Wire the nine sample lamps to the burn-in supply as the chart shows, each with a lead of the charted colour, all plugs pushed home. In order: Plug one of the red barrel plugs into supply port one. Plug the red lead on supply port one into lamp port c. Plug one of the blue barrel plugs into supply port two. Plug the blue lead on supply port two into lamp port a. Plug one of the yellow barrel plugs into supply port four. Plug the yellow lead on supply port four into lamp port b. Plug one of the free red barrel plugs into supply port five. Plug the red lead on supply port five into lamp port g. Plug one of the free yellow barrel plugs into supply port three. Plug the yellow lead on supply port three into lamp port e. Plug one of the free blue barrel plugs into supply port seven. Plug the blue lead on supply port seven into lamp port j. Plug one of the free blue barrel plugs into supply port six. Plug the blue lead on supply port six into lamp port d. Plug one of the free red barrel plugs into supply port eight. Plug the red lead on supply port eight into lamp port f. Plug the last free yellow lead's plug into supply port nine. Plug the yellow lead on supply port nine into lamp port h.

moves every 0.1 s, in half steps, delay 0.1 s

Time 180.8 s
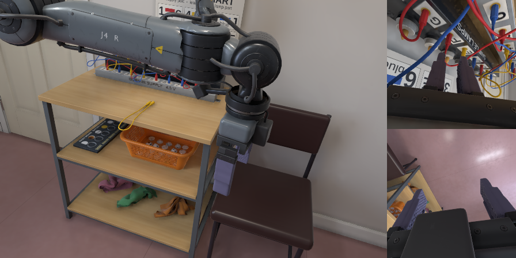C531 R524587349500600500455500410094e434525366 L487606574474575561413510451023e497481548

L471458424499454450500
L468470424499454447500
L467478426499454447500
L466486428499454450500
L466492428499454450500
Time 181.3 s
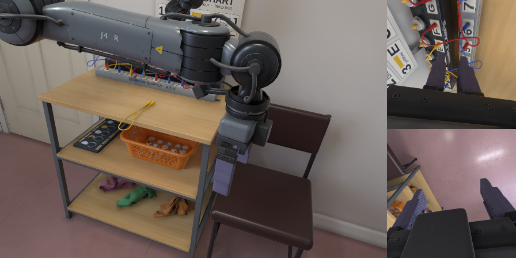C531 R523587349500600500455500410094e434525366 L479594553491585551454542422023e494467555

L467498426498456448500
L469504428499456447500
L468510431500454449500
L471514431498454448500
L472522435499456447500
